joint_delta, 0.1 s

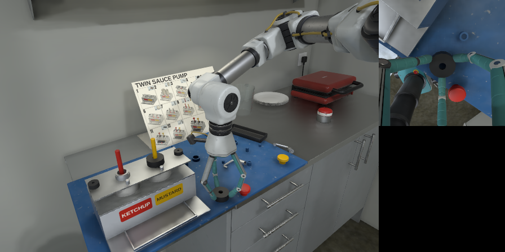R joints 42 87 -66 122 -106 71 -4, 307 -362 31, 0 0 -100, -75 -66 0, 43, tips 0 -27 198, 25 14 199, -24 14 199. Torso joints 498. Base. Camera 381 203 525, 1 -90 -43, -100 2 -6

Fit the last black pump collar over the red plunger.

R522507524509531537466485t500514496i480488493m520489494
